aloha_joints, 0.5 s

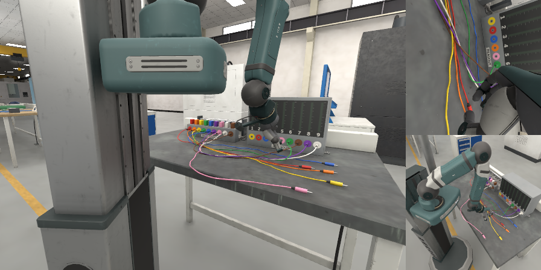R joints -40 54 140 -58 -48, 361 237 77, 49 -17 -86, 23 97 -7, 11, tips 17 28 106, 18 66 108, 6 43 74. Torso joints 820. Base. Camera 129 -393 260, -5 98 -20, 100 5 0
[-0.706, 0.938, 2.447, -1.006, -0.835, 0.12, 0.017, 0.028, 0.106, 0.018, 0.066, 0.108, 0.006, 0.043, 0.074, 0.820, 0.000, 0.000, 0.000]

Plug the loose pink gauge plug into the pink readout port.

[-0.673, 0.979, 2.488, -1.128, -0.765, 0.12, 0.018, 0.027, 0.106, 0.018, 0.066, 0.108, 0.006, 0.043, 0.074, 0.820, 0.000, 0.000, 0.000]
